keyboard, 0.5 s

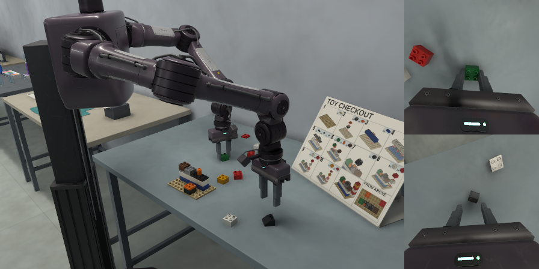R 159 566 893, 0 100 0, -52 0 86, 44. L 47 638 1352, 0 100 0, -93 0 -36, 30. Base. Camera 658, -3 37 93, 100 7 0

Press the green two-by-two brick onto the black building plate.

R> d1 f33 w3 e21 L> a14 r51 s36 q3 x30
